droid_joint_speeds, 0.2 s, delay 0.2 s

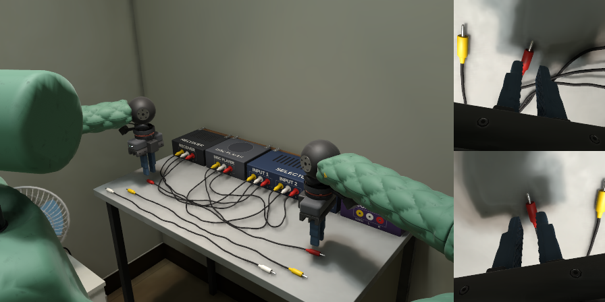R joints 92 30 -91 109 -89 90 -28, 701 5 829, 0 0 -100, -96 -28 0, 17. L joints 71 89 -69 111 90 -92 123, 601 629 829, 0 0 -100, 98 18 0, 17. Torso joints 476. Base. Camera 17 -521 1431, 57 72 -40, 77 -64 -5

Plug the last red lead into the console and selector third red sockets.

[-0.06, 0.00, -0.04, 0.00, -0.07, -0.05, 0.00, 0.85, -0.07, 0.00, -0.04, 0.00, -0.04, 0.10, 0.00, 0.85, 0.001, 0.000, 0.000, 0.00]
